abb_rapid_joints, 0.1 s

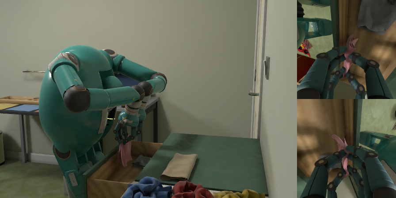R joints 52 64 -57 126 92 -87 -109, 261 -184 863, -33 14 -93, -94 0 33, 0, tips 0 -9 145, 12 7 145, -12 5 148. L joints 77 14 -72 94 -92 86 94, 262 -109 862, -32 -10 -94, 95 0 -32, 0, tips 0 11 145, 12 -7 147, -12 -5 147. Torso joints 487. Base. Camera 758 -1509 1299, -27 95 -17, 96 27 -1
T_ROB_R: MoveAbsJ [52.4,63.7,-57.2,125.6,91.7,-87.2,-109.2], vmax, fine, tool0;
T_ROB_R: g_MoveTo 0.0;
T_ROB_R: Set_thumb [0.0,-9.0,145.5];
T_ROB_R: Set_index [11.5,6.7,145.2];
T_ROB_R: Set_middle [-11.5,5.2,148.2];
T_ROB_L: MoveAbsJ [76.8,13.9,-72.3,94.4,-92.0,85.6,93.7], vmax, fine, tool0;
T_ROB_L: g_MoveTo 0.0;
T_ROB_L: Set_thumb [0.0,10.9,145.4];
T_ROB_L: Set_index [11.5,-6.6,146.6];
T_ROB_L: Set_middle [-11.5,-4.6,146.9];
Set_torso [486.9];
Set_base [0.0,0.0,0.0];

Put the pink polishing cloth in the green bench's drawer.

T_ROB_R: MoveAbsJ [50.7,63.0,-58.3,124.2,91.7,-86.8,-110.4], vmax, fine, tool0;
T_ROB_R: Set_thumb [0.0,3.6,139.4];
T_ROB_R: Set_index [11.5,0.3,142.9];
T_ROB_R: Set_middle [-11.5,-8.1,142.0];
T_ROB_L: MoveAbsJ [75.0,13.3,-73.1,93.2,-91.4,84.8,92.4], vmax, fine, tool0;
T_ROB_L: Set_thumb [0.0,-2.1,139.7];
T_ROB_L: Set_index [11.5,3.1,142.5];
T_ROB_L: Set_middle [-11.5,6.7,142.1];
Set_base [0.1,0.0,0.0];
